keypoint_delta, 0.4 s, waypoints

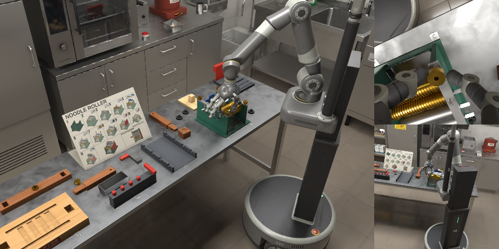R 228 1092 1620, 0 100 0, -96 0 -29, 29, tips 0 -27 176, 30 109 168, 0 25 177, -30 109 169. Base. Camera 2115, 0 59 81, 100 -1 0

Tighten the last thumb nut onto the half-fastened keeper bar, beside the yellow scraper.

R500500500477500533523500467t500500500i500513490m500501500r500514490 B500500500
